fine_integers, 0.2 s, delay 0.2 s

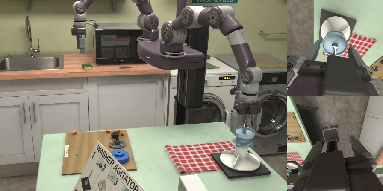R 458 -166 356, 0 -1 -100, 0 -100 1, 94. L -70 653 176, 0 1 -100, 100 -5 0, 94. Base. Camera 734 1714 761, -31 -89 -34, -95 32 2
45835,-16602,35648,31358,0,61,9400,-7045,65337,17583,-22673,-21662,-31,9400,0,0,0

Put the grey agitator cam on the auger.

45849,-16617,35644,31372,0,40,9400,-5191,64031,24238,-23540,-20739,-20,5400,6,-4,0
